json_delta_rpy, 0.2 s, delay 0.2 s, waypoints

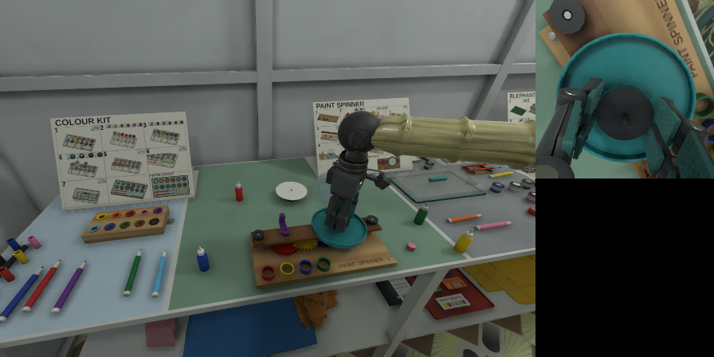R 542 -302 894, 0 1 -100, -66 75 0, 51. Base. Camera 137 -20 1305, 82 -18 -54, -21 -98 0

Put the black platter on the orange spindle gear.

{"arm": {"position": {"x": 0.4, "y": 0.2, "z": -4.0}, "rotation": {"roll": 0.0, "pitch": -0.1, "yaw": 0.1}, "grip": 0.60}, "base": {"forward": 0.1, "left": 0.1, "turn_left": 0.0}}
